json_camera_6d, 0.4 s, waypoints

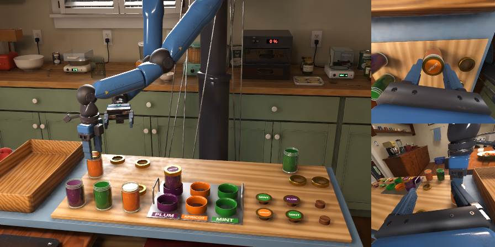R -263 2 1544, 11 51 -85, -99 5 -10, 86. L -344 108 1473, 2 93 36, 37 -34 87, 52. Base. Camera 731, -2 -93 -36
{"right": {"position": [-0.263, 0.002, 1.544], "rotation": [0.005, -0.859, -0.512, -0.994, 0.053, -0.099], "gripper": 0.086}, "left": {"position": [-0.344, 0.108, 1.473], "rotation": [-0.929, -0.116, 0.352, 0.370, -0.339, 0.865], "gripper": 0.052}, "base": [0.000, 0.000, 0.000]}

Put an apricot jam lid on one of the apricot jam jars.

{"right": {"position": [-0.263, 0.002, 1.544], "rotation": [0.005, -0.859, -0.512, -0.994, 0.054, -0.099], "gripper": 0.086}, "left": {"position": [-0.343, 0.109, 1.474], "rotation": [-0.929, -0.115, 0.352, 0.369, -0.340, 0.865], "gripper": 0.078}, "base": [0.000, 0.000, 0.000]}
